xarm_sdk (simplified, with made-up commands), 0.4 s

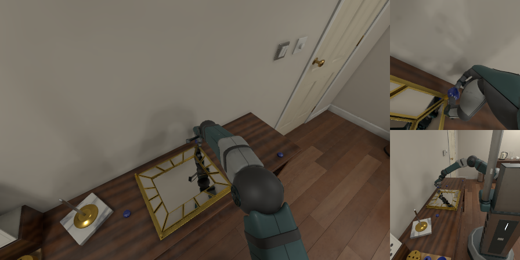R 299 706 844, 0 0 -100, 34 94 0, 14, tips 17 26 107, 17 66 108, 6 45 63. Base. Head 57 46. Camera -16 241 1514, 38 59 -72, 84 -54 0
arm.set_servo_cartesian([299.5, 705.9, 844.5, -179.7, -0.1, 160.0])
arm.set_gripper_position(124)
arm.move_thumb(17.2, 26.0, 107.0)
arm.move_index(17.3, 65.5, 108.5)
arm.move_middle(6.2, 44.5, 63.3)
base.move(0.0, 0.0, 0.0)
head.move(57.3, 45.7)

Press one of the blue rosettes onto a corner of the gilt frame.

arm.set_servo_cartesian([298.8, 707.0, 833.3, -179.8, 0.0, 160.0])
arm.set_gripper_position(0)
arm.move_thumb(17.0, 32.5, 104.4)
arm.move_index(18.6, 56.5, 105.0)
arm.move_middle(6.2, 44.6, 63.3)
base.move(0.2, 0.0, 0.0)
head.move(57.2, 45.7)
